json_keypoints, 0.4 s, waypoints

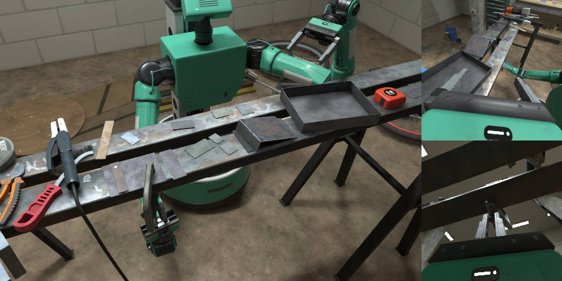R 713 -414 733, 8 -3 100, 13 -99 -4, 14. L 538 145 1025, 31 -82 -48, -95 -32 -7, 110. Camera 1358 -538 1563, -68 30 -66, 39 92 1
{"right": {"points": [703.3, -410.5, 613.3, 711.0, -397.3, 733.6, 715.2, -431.2, 732.2]}, "left": {"points": [501.0, 243.3, 1083.4, 477.0, 124.6, 1020.5, 599.9, 165.9, 1030.1]}}

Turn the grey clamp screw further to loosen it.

{"right": {"points": [701.4, -408.9, 617.2, 714.5, -403.6, 736.8, 709.1, -422.8, 736.6]}, "left": {"points": [500.6, 243.6, 1083.2, 476.6, 124.8, 1020.4, 599.5, 166.1, 1030.1]}}
